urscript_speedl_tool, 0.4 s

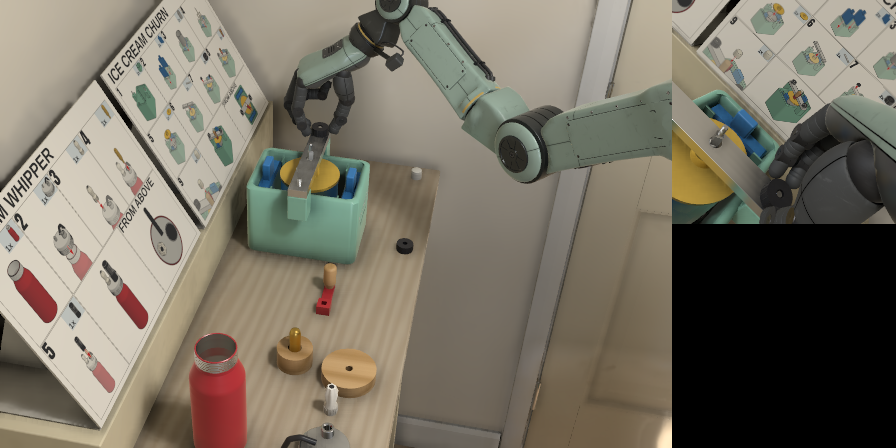R 6 877 1445, -3 100 2, -100 -3 -1, 29, tips 19 32 149, 31 79 150, 8 80 150, -13 48 80. Camera 1068, 2 60 80, 100 -4 0

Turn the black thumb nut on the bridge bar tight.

speedl(in_tool([0.002, -0.001, -0.001, 0.00, 0.01, -0.55]), a=5)
rq_move(236)
set_thumb([0.002, 0.016, -0.004])
set_index([-0.002, -0.008, -0.005])
set_middle([0.000, -0.003, -0.002])
set_ring([0.000, 0.000, -0.004])
